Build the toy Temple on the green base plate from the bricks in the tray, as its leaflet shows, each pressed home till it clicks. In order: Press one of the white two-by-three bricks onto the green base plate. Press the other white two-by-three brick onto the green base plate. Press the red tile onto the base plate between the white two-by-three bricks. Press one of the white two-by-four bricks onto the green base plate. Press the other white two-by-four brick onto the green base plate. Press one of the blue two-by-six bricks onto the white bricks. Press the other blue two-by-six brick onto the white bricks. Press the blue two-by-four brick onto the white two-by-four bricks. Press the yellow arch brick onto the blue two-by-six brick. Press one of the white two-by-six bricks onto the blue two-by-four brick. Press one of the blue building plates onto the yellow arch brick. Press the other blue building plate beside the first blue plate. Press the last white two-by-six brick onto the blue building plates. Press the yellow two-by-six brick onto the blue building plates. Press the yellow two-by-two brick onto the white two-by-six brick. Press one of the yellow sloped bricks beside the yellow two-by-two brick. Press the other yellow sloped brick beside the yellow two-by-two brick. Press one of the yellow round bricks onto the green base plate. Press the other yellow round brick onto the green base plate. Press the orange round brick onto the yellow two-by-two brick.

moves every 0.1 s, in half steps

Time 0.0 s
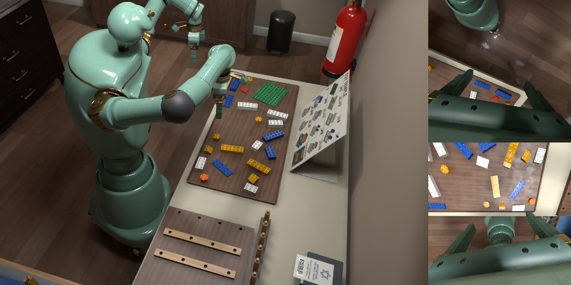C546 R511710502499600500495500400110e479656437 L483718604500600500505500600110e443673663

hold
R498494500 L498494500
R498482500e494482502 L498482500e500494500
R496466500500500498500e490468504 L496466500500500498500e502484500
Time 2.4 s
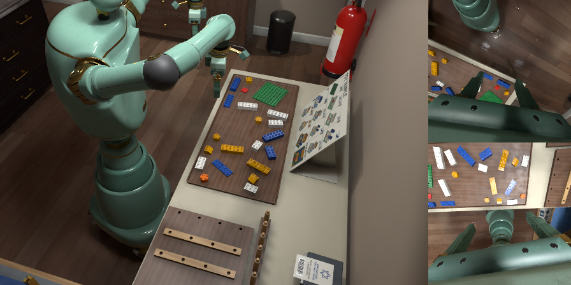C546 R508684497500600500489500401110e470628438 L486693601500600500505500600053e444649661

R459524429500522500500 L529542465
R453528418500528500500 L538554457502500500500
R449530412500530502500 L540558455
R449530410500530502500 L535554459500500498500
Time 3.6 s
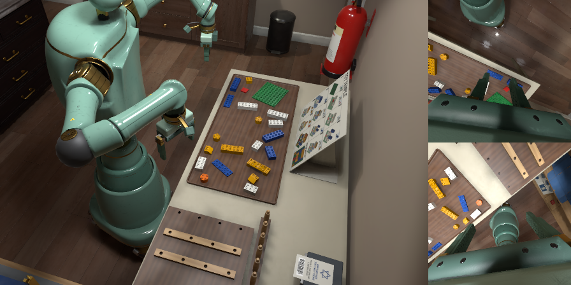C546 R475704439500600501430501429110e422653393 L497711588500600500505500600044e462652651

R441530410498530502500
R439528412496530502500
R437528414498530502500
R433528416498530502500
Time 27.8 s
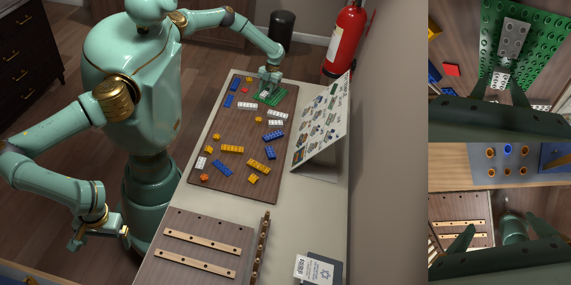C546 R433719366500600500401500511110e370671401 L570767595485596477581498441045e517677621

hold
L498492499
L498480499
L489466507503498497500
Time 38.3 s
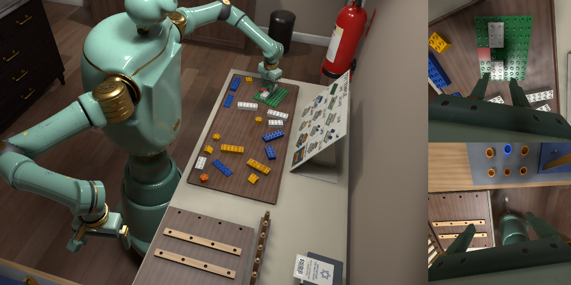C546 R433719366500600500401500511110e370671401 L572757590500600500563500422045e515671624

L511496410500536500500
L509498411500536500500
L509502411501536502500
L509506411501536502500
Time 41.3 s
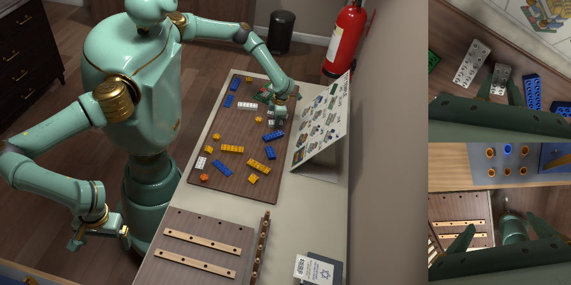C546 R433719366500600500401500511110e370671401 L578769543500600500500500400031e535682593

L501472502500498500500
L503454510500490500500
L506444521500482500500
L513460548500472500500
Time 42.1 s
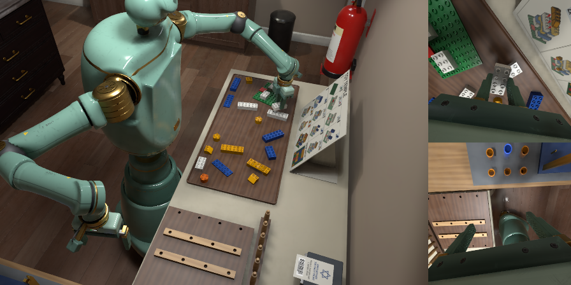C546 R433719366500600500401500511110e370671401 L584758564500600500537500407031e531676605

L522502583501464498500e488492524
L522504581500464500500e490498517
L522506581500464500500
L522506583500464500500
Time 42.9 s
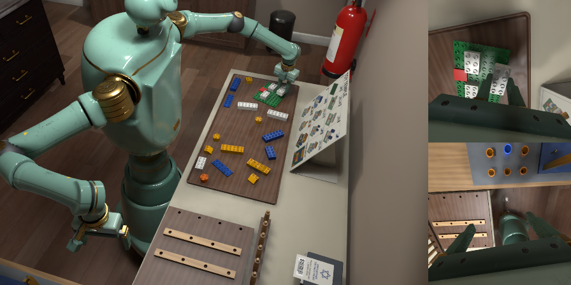C546 R433719366500600500401500511110e370671401 L594762598500600500579500439031e527678609

L506520523502486499500
L503512510
hold
L500500500
hold
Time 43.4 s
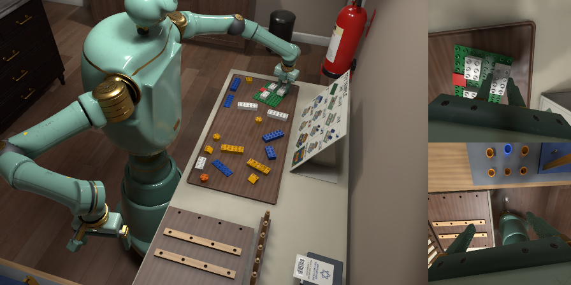C546 R433719366500600500401500511110e370671401 L594765600500600500581500442031e528680607

hold
L503504497
L507510494
L505510495
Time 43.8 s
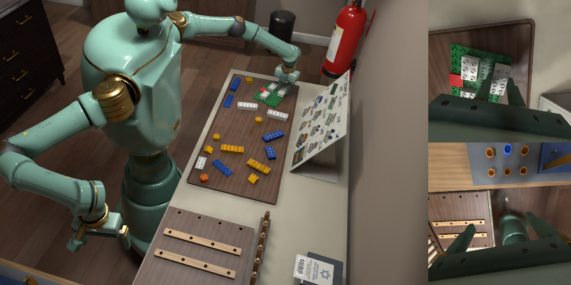C546 R433719366500600500401500511110e370671401 L595766600500600500582500442031e529681605

L502506499
L498504501
L498504501
L498506501
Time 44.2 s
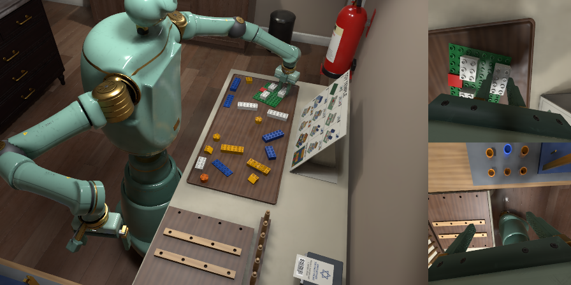C546 R433719366500600500401500511110e370671401 L595767599500600500582500442031e529682604

L500508500
L500514500
L498520501
L499524502
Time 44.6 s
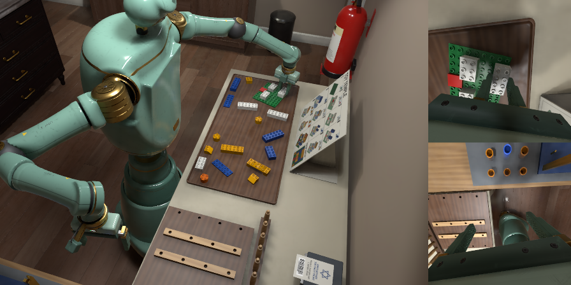C546 R433719366501600501401501511110e370671401 L595767599501600500581500442031e529682604

L499528502
hold
hold
L498514501
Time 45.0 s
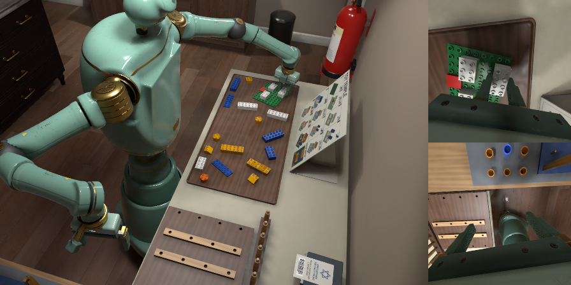C546 R433719366501600501401501511110e370671401 L595768599501600500582500442031e529683603

L498506501
L498504501
hold
hold
L500500500
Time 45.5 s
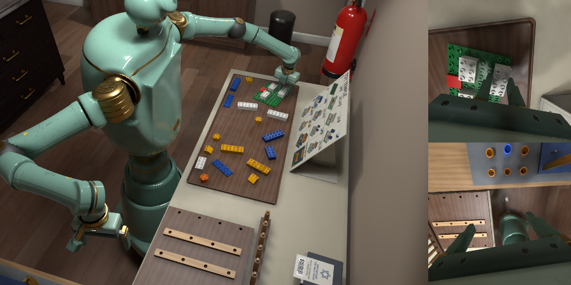C546 R433719366500600500401500511110e370671401 L595768599500600500581500442031e529683604

L500496500500500500500
hold
L499496502
hold
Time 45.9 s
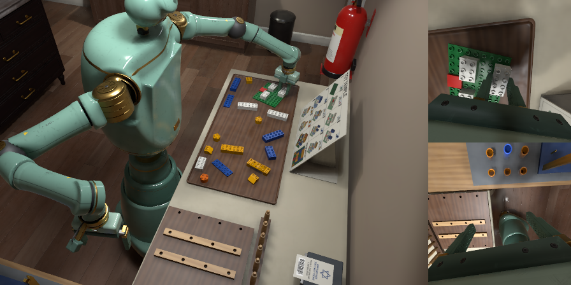C546 R433719366500600500401500511110e370671401 L595767600500600500581500442031e529682605

hold
L500498500
hold
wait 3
L499502498499500498500
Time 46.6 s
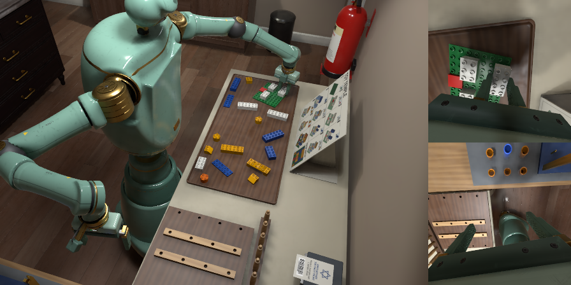C546 R433719366500600500401500511110e370671401 L595767600500600500581500442031e529682605

L499504498
L498504501
L498504501
L500504500
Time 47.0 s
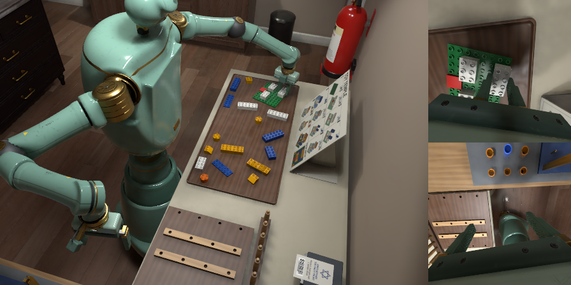C546 R433719366500600500401500511110e370671401 L595768600501600500581499442031e528682605

L500504500
L500506500
L500512500
L500518500
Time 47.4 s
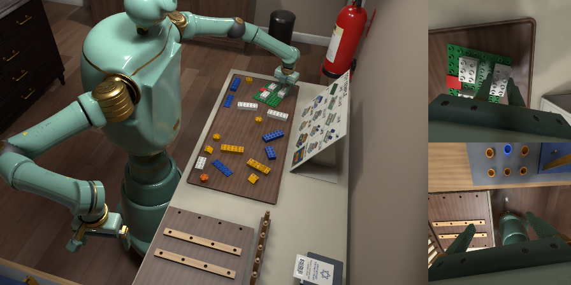C546 R433719366501600501401500511110e370671401 L595768600501600500581499442031e529683605

L500522500
L500526500
hold
hold
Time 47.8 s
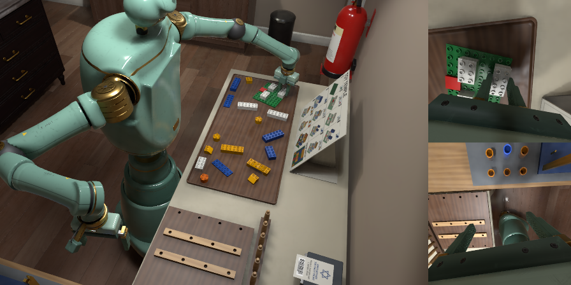C546 R433719366501600501401501511110e370671401 L595769600501600500582499442031e529684604

L500510500
L500504500e501492502
L500502500
hold
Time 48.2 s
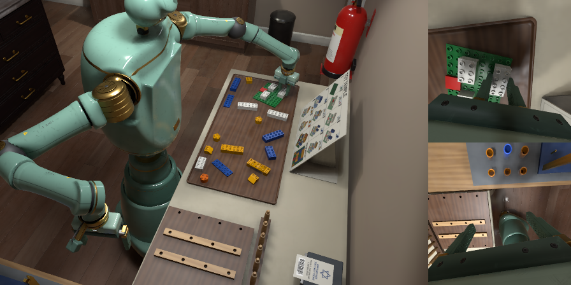C546 R433719366500600500401500511110e370671401 L595769599501600500581499442031e529682604

L498502501
hold
L498502501500498500513
hold
hold
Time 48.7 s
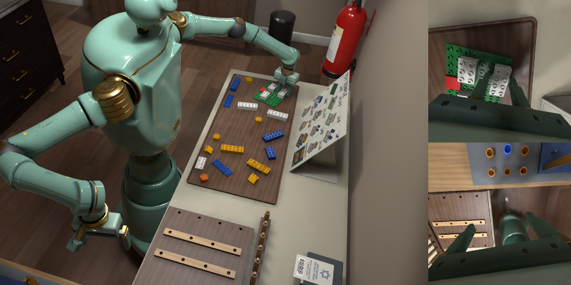C546 R433719366500600500401500511110e370671401 L595769599501600500582499443044e529682604

hold
L501496502
L501484502
L498468499
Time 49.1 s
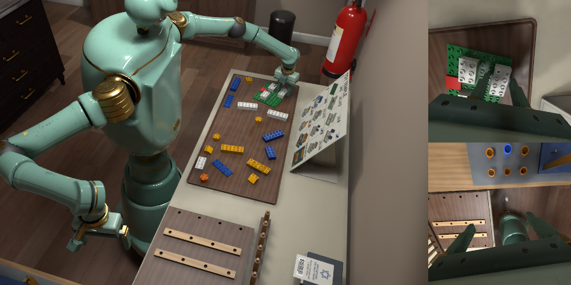C546 R433719366500600500401500511110e370671401 L595768600502600500582499443044e529682605

L486454487
L476448471500498500500
L455462448499494502500
L439482427499492502500
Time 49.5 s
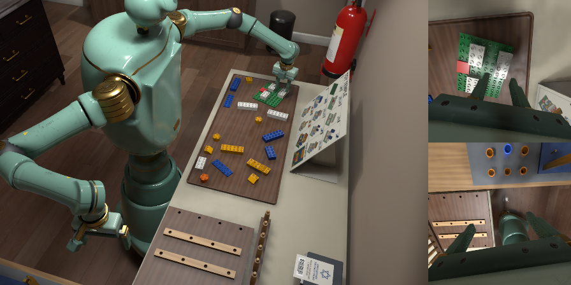C546 R433719366500600500401500511110e370671401 L590758593501600500583499444044e525675613

L433494419500494500500
L430496417500494500500e492484515
L430496415499492502500e499486504
L430494415499492502500
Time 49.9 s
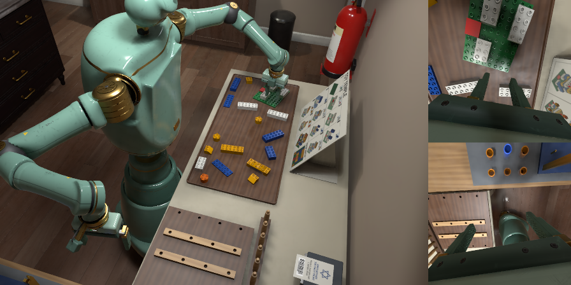C546 R433719366500600500401500511110e370671401 L575757575502600501586499449044e523671617

L430494417498494501500
L430496417498494501500
L430496415499492502500
L430496415499492502500
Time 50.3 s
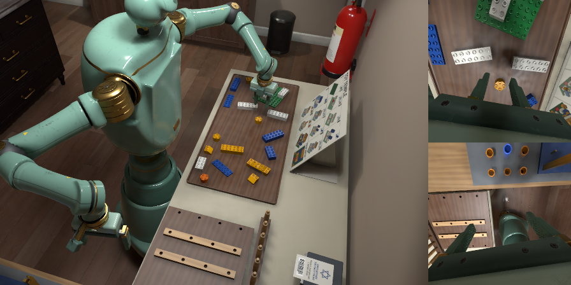C546 R433719366500600500401500511110e370671401 L561756560502600500588499453044e525671615

L432496417500494500500
L432498417500494500500e531500454
L430500417499492502500e533502446
L432502417499492502500e533506439
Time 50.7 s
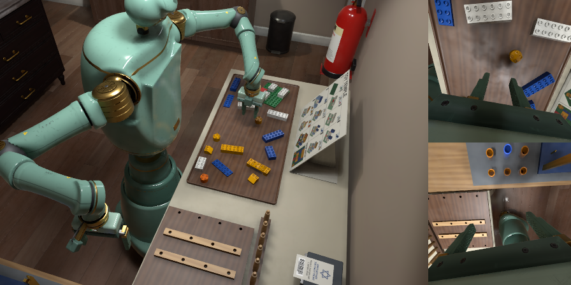C546 R433719366500600500401500511110e370671401 L544755539501600500591499459044e531672605

L431506419500494500500
L433506419500494500500
L431508419498492501500
L430508417498492501500
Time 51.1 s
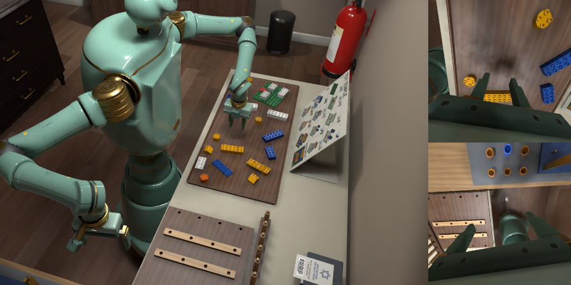C546 R433719366500600500401500511110e370671401 L529756521501600500593499464044e538675588

L430508417498494501500
L433508419498494501500
L433508419498494501500
L431508419498494501500
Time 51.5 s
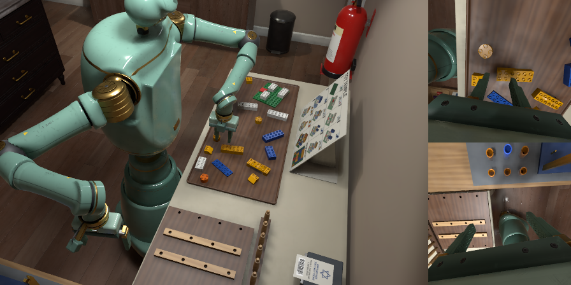C546 R433719366500600500401500511110e370671401 L513758503500600500595500469044e540679566

L431508419498492501500
L433506419498492501500
L438508425498494501500
L446512438500496500500
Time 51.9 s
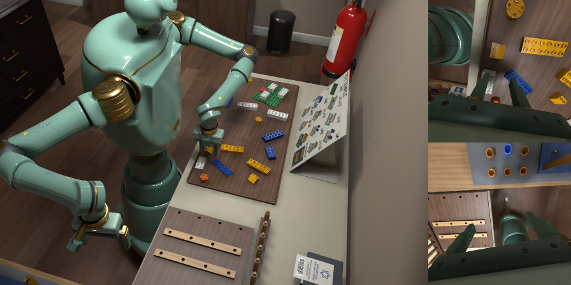C546 R433719366500600500401500511110e370671401 L499760486500600500597500474044e536683544

L462516458500496500500
L479518477
L493512489
L499504498498500501500
